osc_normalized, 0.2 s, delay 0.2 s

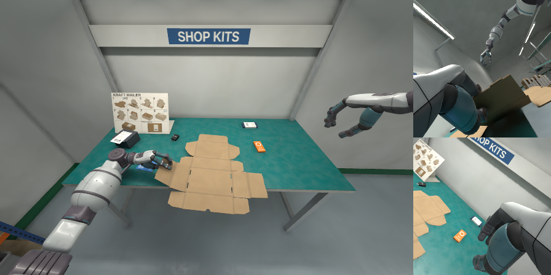R 598 -473 1171, 17 5 -98, 94 30 18, 33, tips 21 32 153, 30 84 155, 5 85 155. L 657 208 877, 1 -80 -60, 1 60 -80, 0, tips 23 -51 148, 35 -68 157, 5 -71 155. Base. Head 0 40. Camera 195 0 1464, 77 0 -64, 0 -100 0

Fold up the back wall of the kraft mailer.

[0.000, 0.000, 0.000, 0.000, 0.000, 0.000, 0.45, 0.000, 0.000, 0.000, 0.000, 0.000, 0.000, 0.000, 0.000, 0.000, -0.009, 0.001, -0.026, -0.007, 0.002, 0.014, 1.00, 0.000, 0.000, 0.000, 0.000, 0.000, 0.000, 0.000, 0.000, 0.000, 0.000, 0.000, 0.000, 0.000, 0.000]
